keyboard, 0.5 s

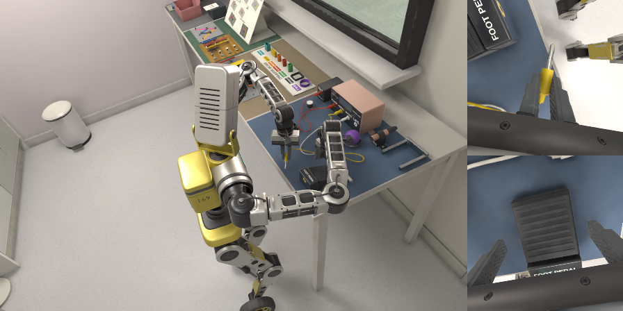R 196 1072 872, -9 99 -4, 38 0 -92, 110. L 44 1047 930, -4 98 -19, -98 0 20, 14. Base. Camera 1153, -13 73 67, 98 18 0

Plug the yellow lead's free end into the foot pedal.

L> a9 r2 s27 i1 q20 x13
